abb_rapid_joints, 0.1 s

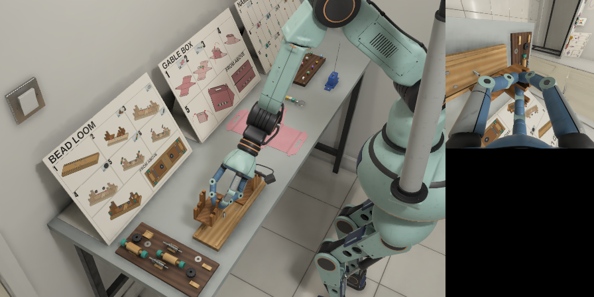R joints -38 37 120 119 39 -138, 316 461 117, 4 79 -61, 45 53 72, 4, tips 0 -10 145, 6 1 145, -13 6 146. Torso joints 291. Base. Camera -89 1095 1070, 38 -60 -71, -85 -53 0
MoveAbsJ [-38.3,36.8,120.4,118.5,38.8,-138.2], vmax, fine, tool0;
g_MoveTo 3.9;
Set_thumb [0.0,-9.5,144.8];
Set_index [6.0,0.8,145.2];
Set_middle [-12.6,6.4,146.3];
Set_torso [290.8];
Set_base [0.0,0.0,0.0];

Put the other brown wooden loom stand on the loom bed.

MoveAbsJ [-39.6,37.3,121.2,122.6,38.8,-140.7], vmax, fine, tool0;
g_MoveTo 0.0;
Set_thumb [0.0,-1.8,140.9];
Set_index [-8.0,-4.4,136.4];
Set_middle [2.6,-2.0,137.3];
